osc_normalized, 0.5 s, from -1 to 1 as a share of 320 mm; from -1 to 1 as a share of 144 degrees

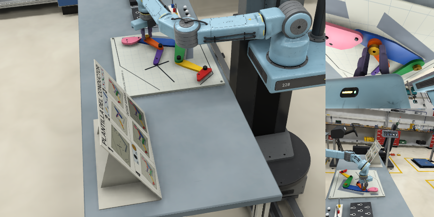R -289 -521 46, 1 0 -100, -38 93 0, 23. Base. Camera 1469 -710 1061, -76 10 -64, 17 98 -5

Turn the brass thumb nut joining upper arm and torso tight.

[0.002, 0.000, 0.000, -0.002, 0.000, -0.038, 1.00, 0.000, 0.000, 0.000]
